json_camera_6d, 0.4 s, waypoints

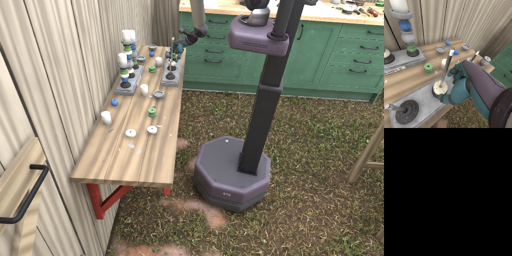R -107 -420 1616, -39 83 39, -57 -55 61, 36, tips 15 11 125, 15 82 126, 7 43 74, -10 40 66, -22 39 59. Base. Camera 1625, 6 -77 -64
{"arm": {"position": [-0.107, -0.420, 1.616], "rotation": [-0.725, -0.011, -0.688, -0.569, -0.553, 0.609], "gripper": 0.036, "thumb": [0.015, 0.011, 0.125], "index": [0.015, 0.082, 0.126], "middle": [0.007, 0.043, 0.074], "ring": [-0.010, 0.040, 0.066], "little": [-0.022, 0.039, 0.059]}, "base": [0.000, 0.000, 0.000]}

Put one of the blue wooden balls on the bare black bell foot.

{"arm": {"position": [-0.102, -0.508, 1.581], "rotation": [-0.683, 0.029, -0.730, -0.632, -0.524, 0.571], "gripper": 0.031, "thumb": [0.015, 0.012, 0.125], "index": [0.015, 0.080, 0.126], "middle": [0.006, 0.043, 0.074], "ring": [-0.010, 0.041, 0.065], "little": [-0.021, 0.039, 0.059]}, "base": [0.000, 0.000, 0.000]}
